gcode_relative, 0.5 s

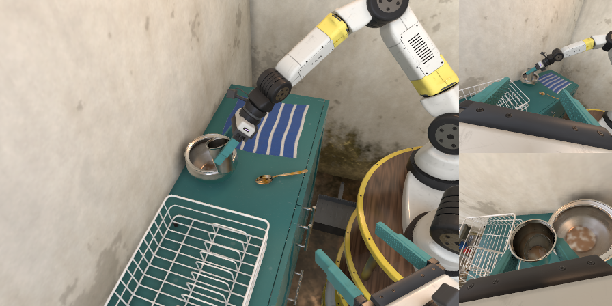R 713 66 185, 51 49 -71, 38 -86 -33, 64. L 328 390 431, 69 -67 -29, -71 -70 -8, 110. Camera 388 698 963, 28 -61 -74, -94 -34 -7

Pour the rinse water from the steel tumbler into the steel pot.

T1 G91 G1 X14.2 Y-0.4 Z-4.6 A12.5 B13.1 C-4.8 S54.5
T2 G91 G1 X0.2 Y-0.5 Z0.1
